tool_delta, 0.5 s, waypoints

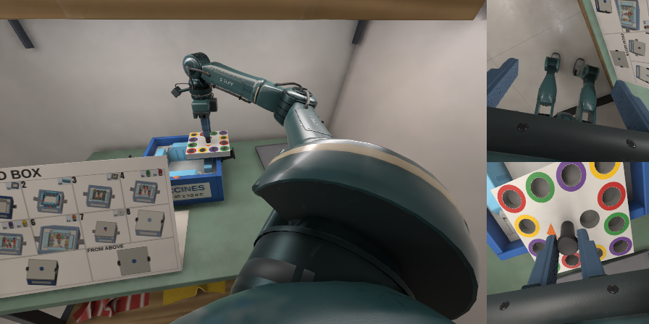R -129 305 571, 1 100 1, -2 -1 100, 23. L -431 121 52, 0 100 0, 51 0 86, 110. Base. Head -59 38. Camera 1310, 0 61 79, 100 0 0

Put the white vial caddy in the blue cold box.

R601472512500500500489 L500500500 B500500500
